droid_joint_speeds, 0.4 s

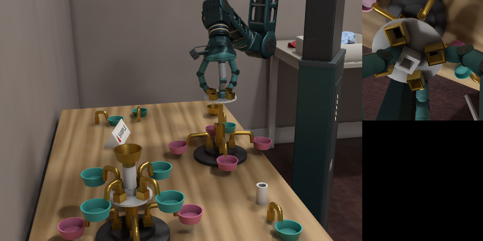R joints -70 -2 132 30 -100 144, 126 292 207, -1 0 -100, 50 -87 0, 57, tips 0 -38 152, 32 18 152, -31 18 152. Torso joints 786. Base. Camera -359 1557 598, 41 -85 -34, -90 -43 -2

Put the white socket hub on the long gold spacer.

[0.00, -0.04, -0.06, -0.01, 0.09, -0.05, 0.71, 0.000, 0.000, 0.000, 0.000, 0.000, 0.000, -0.002, 0.000, 0.002, 0.000, 0.000, 0.000, 0.000]
